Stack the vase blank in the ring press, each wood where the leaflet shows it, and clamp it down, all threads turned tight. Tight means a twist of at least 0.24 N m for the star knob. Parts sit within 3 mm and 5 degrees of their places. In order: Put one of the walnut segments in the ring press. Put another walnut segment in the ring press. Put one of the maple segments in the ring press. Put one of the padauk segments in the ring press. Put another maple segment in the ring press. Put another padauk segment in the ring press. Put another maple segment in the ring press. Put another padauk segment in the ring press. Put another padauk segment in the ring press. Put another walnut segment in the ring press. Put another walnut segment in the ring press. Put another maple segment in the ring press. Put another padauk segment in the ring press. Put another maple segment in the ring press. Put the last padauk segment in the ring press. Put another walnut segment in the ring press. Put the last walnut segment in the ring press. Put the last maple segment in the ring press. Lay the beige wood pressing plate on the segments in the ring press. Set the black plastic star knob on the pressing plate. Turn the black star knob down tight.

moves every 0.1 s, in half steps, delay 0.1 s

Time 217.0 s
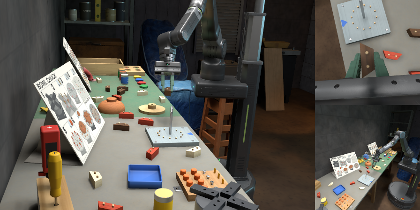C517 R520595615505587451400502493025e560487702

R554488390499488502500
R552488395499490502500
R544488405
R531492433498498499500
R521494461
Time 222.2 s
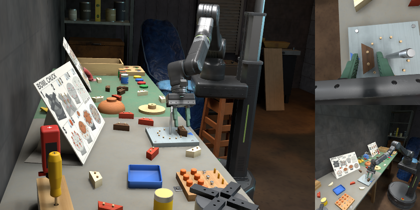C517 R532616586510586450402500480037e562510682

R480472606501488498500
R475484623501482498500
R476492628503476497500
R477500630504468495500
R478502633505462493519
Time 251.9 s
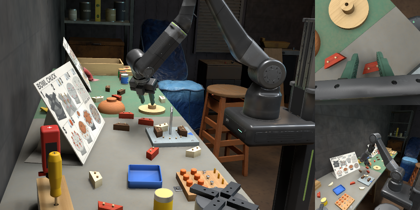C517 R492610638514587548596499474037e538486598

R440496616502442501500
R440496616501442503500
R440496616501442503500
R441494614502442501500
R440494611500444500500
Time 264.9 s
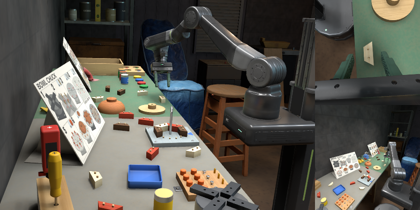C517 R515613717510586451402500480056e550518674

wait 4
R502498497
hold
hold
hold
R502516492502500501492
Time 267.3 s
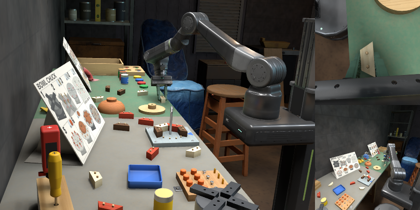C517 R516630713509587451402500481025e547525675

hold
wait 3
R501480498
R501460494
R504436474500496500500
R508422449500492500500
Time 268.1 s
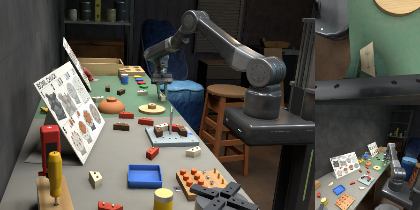C517 R516622711510587451402500480025e548518672

R513428417500482500500
R516442391500472500500
R518456380500460500500
R520464377498450499500
R520470377498446499500
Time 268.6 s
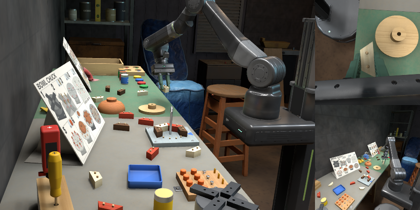C517 R519608682524587457413499451025e549495652

R520470377500444500500
R520470377500444500500
R519472379501444498500
R521472380499444497500
R519470379498444499500
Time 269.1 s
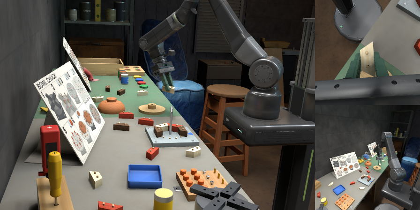C517 R524600648544587476451500413025e549481625

R518472380499444502500
R518472380500444500500
R515472381498444499500
R515472381498444499500
R515472381498444499500
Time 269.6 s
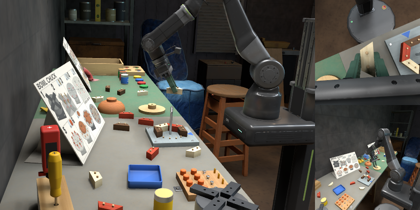C517 R527593615550587502504500400025e557472598

R514474380500444500500
R512484379499444502500
R513500382498446499500
R511534392498452499500
R508566405497462501500
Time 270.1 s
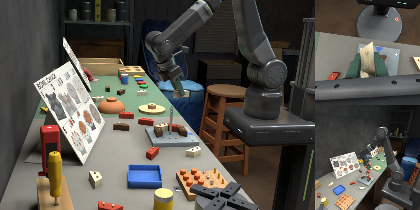C517 R530590585543586525550500413025e564471576

R505590433497472501500
R501600463498482499500
R499580486500492500500
R500550496499498502500
R502522501
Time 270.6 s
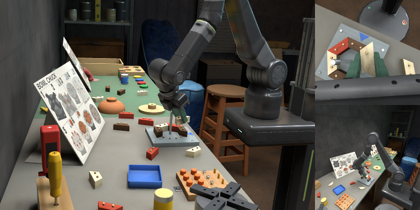C517 R530613572538586534566500425025e553482561

hold
hold
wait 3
R502500504
R501500505
hold
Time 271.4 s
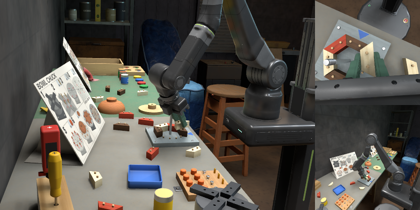C517 R530614572538587533566500425025e553483562

hold
hold
R502514501
R501530503
R498536503
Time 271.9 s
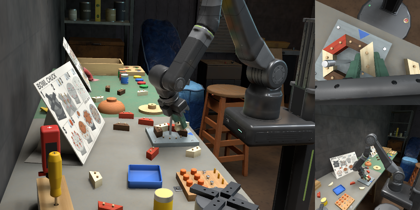C517 R530618573538587533566500425025e551485560

R497534505
R498528503
R501520503
R502514501
R502512501
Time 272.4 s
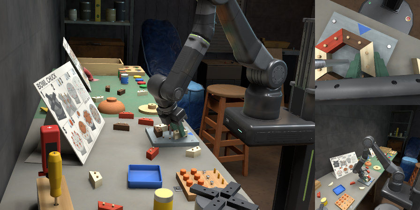C517 R530626573538587533566500425025e546490558

hold
R502502501
hold
hold
R502500501500498500512
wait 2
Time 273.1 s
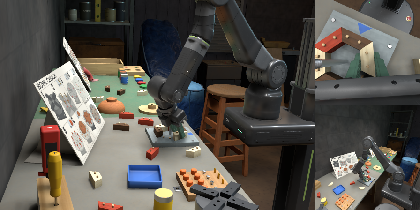C517 R530626573537587533567500425037e546491558

R502498501
hold
hold
hold
R502482501
R500464500
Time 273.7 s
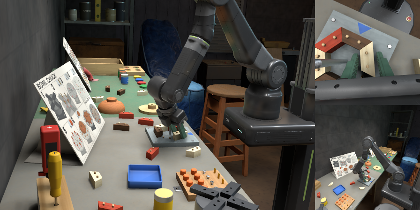C517 R530625573537586533567500426037e547490558

R497450489
R490448471500496500500
R477458437500486500500
R466472405500472500500
R459486389500454500500
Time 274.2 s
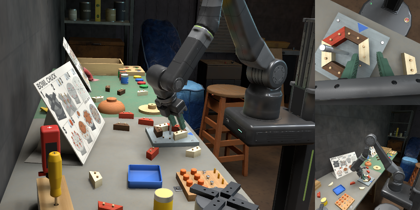C517 R525613563534587536572500431037e554486554

R457494385500442500500
R455498384500434500500
R452498385500430500519
R451500384497428501500
R452502382497428501500
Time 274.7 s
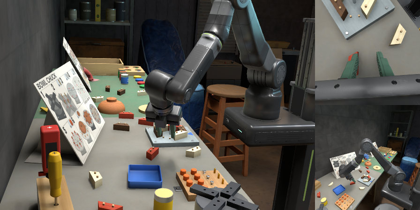C517 R510612527505587550600500491052e560495536

R451500380499428502500
R451500380499428502500
R451500380498428499500
R450500377500428500500
R451500375499428502500
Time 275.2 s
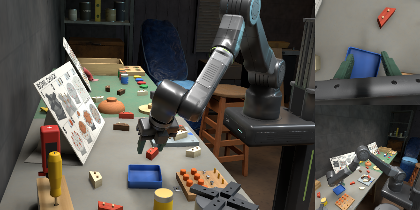C517 R496612493473587542583499556056e564508522

R451500375497428501500
R453500376497432501500
R455500377497440501500
R458500386497456501500
R463500398497472501500
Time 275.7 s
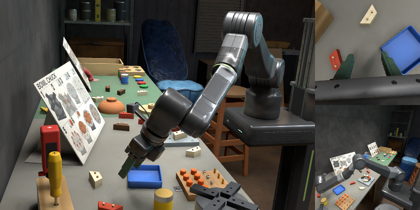C517 R484613462456587522542499591056e563525512

R473500425499484502500
R482498456
R491496483497498501500
hold
R501498503
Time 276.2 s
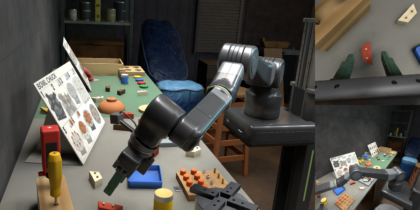C517 R479613447453587516532499595056e562540507

hold
R501502503499500502492
R495514504499498502500
R489532503500496500500
R485556502500494500500
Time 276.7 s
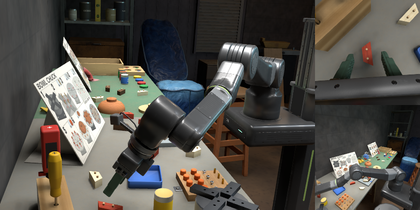C517 R478615447453587516531500595056e561543507

R484570504
R490558505499496502500
R495538504
R501516503
hold
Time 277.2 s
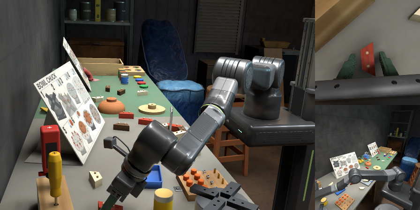C517 R475630447452586514528500596048e559552507

hold
R501498503500500500460
R501498503500500500460
R501498503500500500460
R502496501500500500460
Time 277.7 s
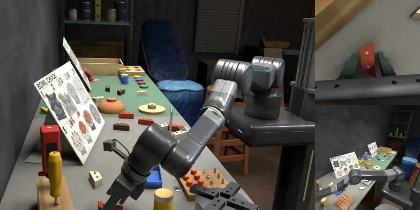C517 R475630447452586514528500596025e559552507

R503498502500500500475
hold
hold
R501496503
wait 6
R502496504
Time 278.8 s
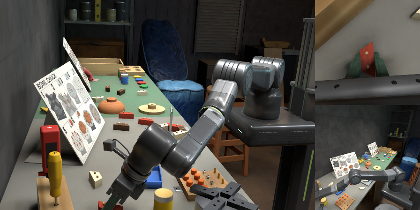C517 R475630447452586514528500596025e559552507

hold
hold
hold
R501480503
R501460505500502500500
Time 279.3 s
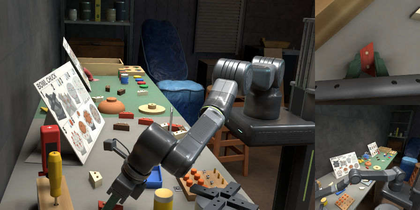C517 R475628448452586514528500596025e559551507

R508432519500508500500
R512414538500518500500
R521418571500536500500
R529442599500554500500
R531464605500566500500
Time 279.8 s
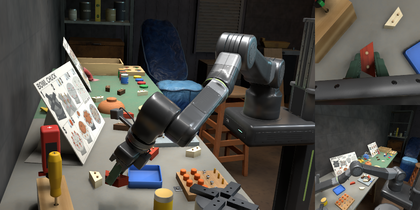C517 R479611462457586526552501585025e561528512

R532480598501572498500
R533492592501572498500
R532496591501572498500
R532498591501572498500
R534498588501572498500
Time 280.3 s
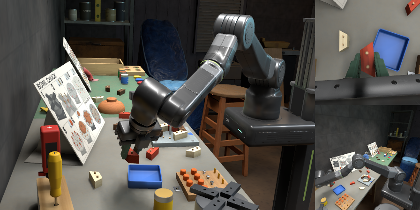C517 R488608487483587547594500534025e557519519

R534498588500572500500
R535500586500572500500
R533500585501574498500
R532500582501574498500
R532498582500572500500
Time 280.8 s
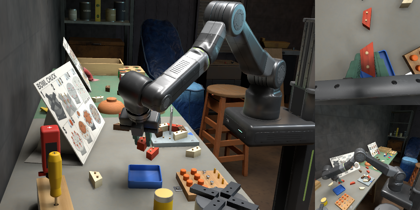C517 R497608510517587547594500466025e551510530

R533498581500572500500
R532498580499572497500
R530498579499572497500
R528498577500570500500
R529498576500570500500
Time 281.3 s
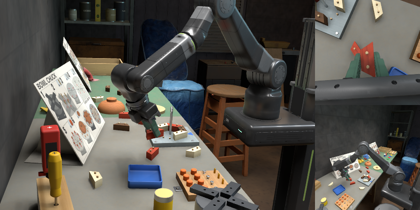C517 R507608533545587523545500411025e546498547

R527498575500570500500
R526498576500570500500
R527502584500570500500
R529506592500566500500
R527512595500552500500
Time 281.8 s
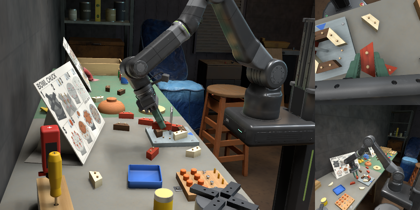C517 R514609554550587493486500401025e544487568

R525518590500536500500
R518524564500520500500
R510524534
R506516513502500501500
R502504504502500501500
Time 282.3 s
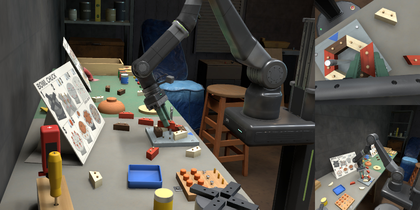C517 R518615568548587484468500405025e542486577

hold
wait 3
R501500498
hold
hold
hold
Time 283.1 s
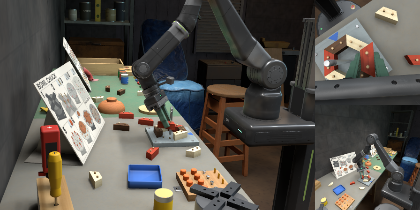C517 R518615568548587484468500405025e542486577

R502516501
R503532502
R502536504
R503534507
R503528507
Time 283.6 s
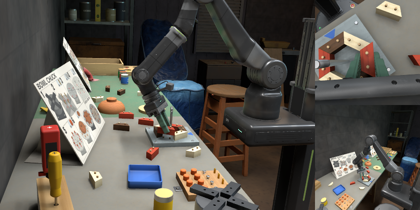C517 R518622569548587484468500405025e537491576

R502518504
R502514501
R503512499
R501506498
hold
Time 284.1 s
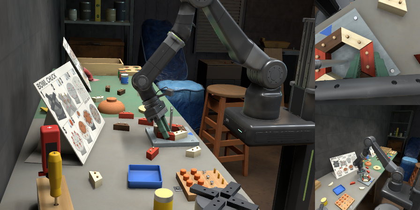C517 R518626569548586484468500405025e535493576

R502504501
hold
R502504501500500500512
R502502501
R502500501
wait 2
R503498499
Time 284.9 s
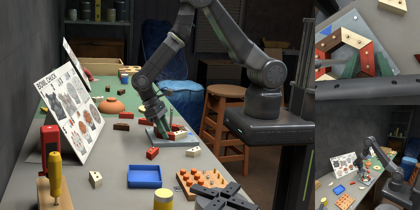C517 R518626569548586484468500405037e535494576

hold
hold
hold
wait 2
R502484501
R500468500
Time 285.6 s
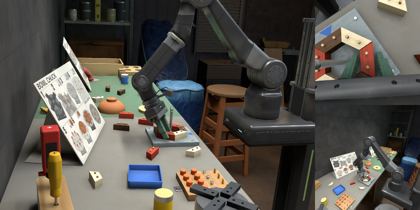C517 R518625569548586484468500405037e536493576

R495454492
R488448481500502500500
R470456452500508500500
R452470425500514500500
R439482407500522500500
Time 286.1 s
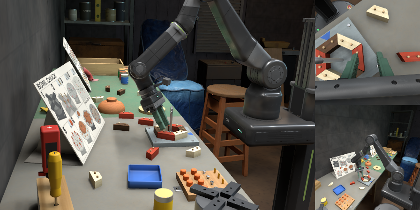C517 R509613556546587481461500408037e541489573

R434490400500532500500
R433496397500536500500
R432498396497536501519
R432500396497536501500
R431502398499536502500
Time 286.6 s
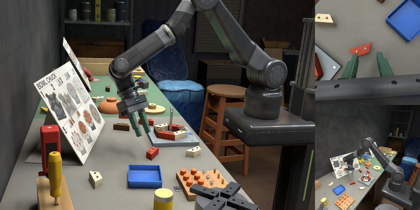C517 R492612531539587468436501424037e536497564

R431502398499536502500
R431500398497536501500
R430500400499536502500
R430500400499534502500
R435500405497526501500
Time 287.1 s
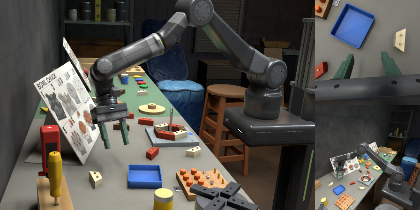C517 R470613500525587457413501450056e531511553

R442500418499518502500
R458500442499510502500
R477500465
R490500485
hold
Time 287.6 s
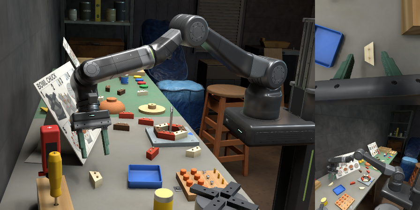C517 R461613488523587456410501455056e528524547

hold
hold
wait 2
R500496504
hold
hold
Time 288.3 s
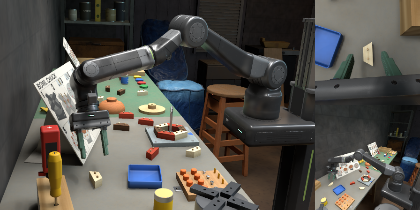C517 R461613488522587455410500456056e528524547

hold
R505516496500502500492
R508536491500504500500
R510558487500506500500
R509568489
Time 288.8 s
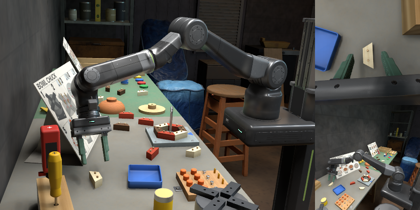C517 R462620486521587455409500458050e527527545

R509560493500504500500
R504538498
R503516499499500502500
hold
hold
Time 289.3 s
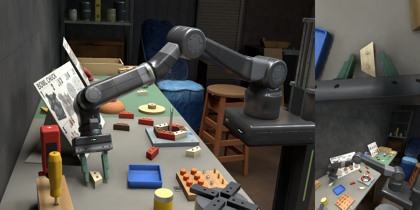C517 R463630485520587454409500459048e526533544

R501498503500500500460
R501498503500500500460
R501498503500500500460
hold
R501498503500500500460
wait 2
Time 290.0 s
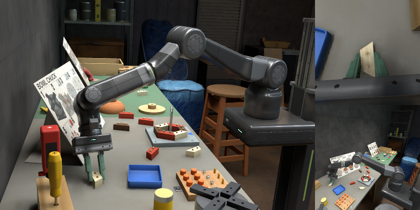C517 R463630485520587454409500459025e526533544

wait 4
R503482502
R505462503
R511434513500496500500
R520418528500490500500
R540420554500476500500
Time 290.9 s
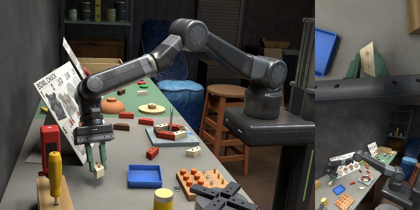C517 R466616489523587456411500454025e529522546

R561438581500462500500
R571460599500452500500
R577478605501446498500
R578490607501442498500
R578498607501442498500
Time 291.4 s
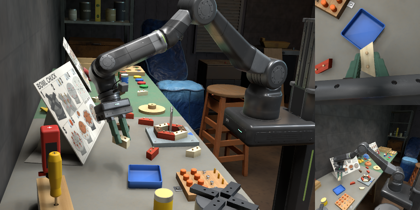C517 R485608513538587469438499421025e535503556

R580500608501442498500
R579500610501444498500
R576500611503444499500
R574500610503442499500
R575500608501444498500
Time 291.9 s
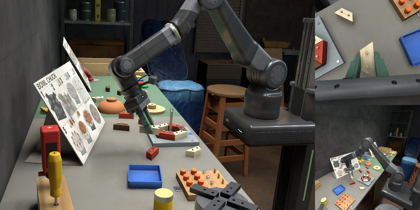C517 R508608545550587496492499400025e542492562

R573500607501448498500
R568500601502460501500
R560500587502474501500
R544500563500486500500
R527500540501494498500
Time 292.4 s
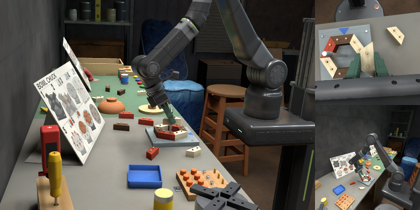C517 R524608567549587509519499402025e549483569

R514500520
R506500506
hold
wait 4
R503500499
hold
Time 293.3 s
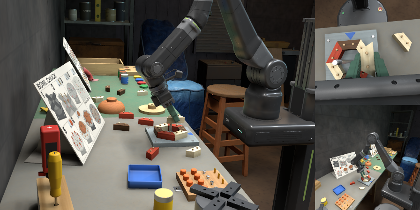C517 R525609568550586510519500402025e549482570

hold
hold
R501514503
R500530504499498502500
R500536507
R500532507
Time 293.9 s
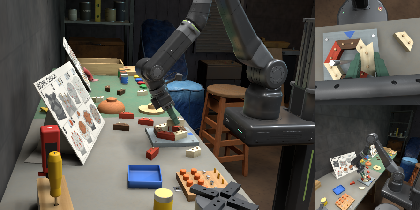C517 R525614569549586510520500402025e546485569

R501526505
R501518503
R502514501
R502512501
R502508501
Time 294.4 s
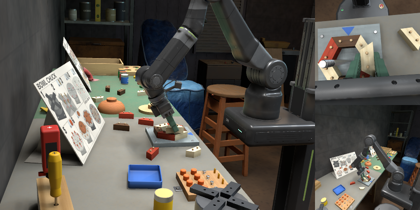C517 R525619570549587510520500402025e543489567

hold
hold
R502500501500500500512
hold
hold
R502498501
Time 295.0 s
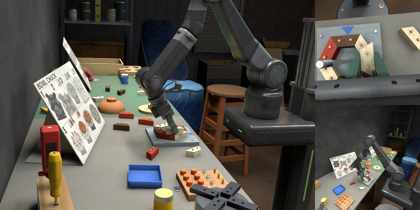C517 R525620570549587510520500402037e543489567

hold
hold
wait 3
R500482500
R500460500
R502428501500502500500
